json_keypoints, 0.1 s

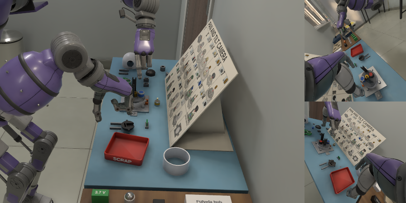R 536 -246 153, 0 0 -100, 82 57 -1, 46, tips 15 5 124, 15 88 125, 7 44 74, -10 40 66. L 543 49 131, 1 2 -100, -19 98 1, 48, tips 15 -2 124, 15 -88 122, 7 -43 75, -10 -40 66. Base. Camera 721 -887 633, -11 83 -55, 98 17 6
{"right": {"points": [536.9, -245.8, 272.7, 509.3, -265.1, 152.8, 563.5, -227.4, 152.5], "thumb": [14.6, 4.9, 124.3], "index": [15.1, 88.4, 125.4], "middle": [6.5, 43.6, 74.1], "ring": [-9.9, 40.4, 65.7]}, "left": {"points": [541.5, 47.5, 250.7, 536.0, 82.9, 131.2, 549.2, 16.0, 130.3], "thumb": [15.0, -2.4, 124.4], "index": [15.1, -87.9, 122.3], "middle": [6.5, -43.2, 74.5], "ring": [-9.8, -40.3, 66.0]}, "base": [0.0, 0.0, 0.000]}

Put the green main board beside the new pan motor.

{"right": {"points": [536.7, -245.5, 272.8, 509.1, -264.9, 153.0, 563.4, -227.2, 152.6], "thumb": [14.5, 5.0, 124.3], "index": [15.1, 88.8, 125.4], "middle": [6.5, 43.6, 73.6], "ring": [-9.9, 40.4, 65.8]}, "left": {"points": [521.8, 84.5, 246.8, 515.2, 112.0, 126.9, 528.7, 58.5, 126.6], "thumb": [15.0, -11.4, 113.4], "index": [16.1, -75.9, 107.3], "middle": [6.6, -43.2, 74.6], "ring": [-9.8, -40.3, 66.1]}}
